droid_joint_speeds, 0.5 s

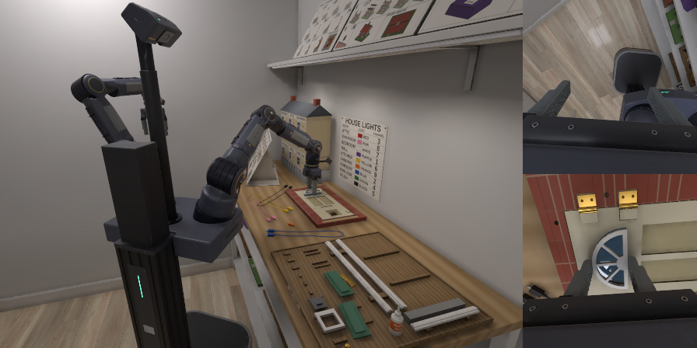R joints -2 59 -54 69 31 59 12, 547 -433 924, 0 0 -100, -81 -58 0, 49. L joints -6 -9 -4 99 -21 90 2, 322 311 1230, 0 0 -100, 0 -100 0, 110. Torso joints 588. Base. Camera -807 -672 1471, 89 34 -32, 34 -94 -3

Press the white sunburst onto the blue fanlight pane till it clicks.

[0.00, 0.01, 0.01, 0.02, 0.02, -0.06, 0.01, 0.64, 0.00, 0.00, 0.00, 0.00, 0.00, 0.00, 0.00, 0.00, 0.000, 0.000, 0.000, 0.000]
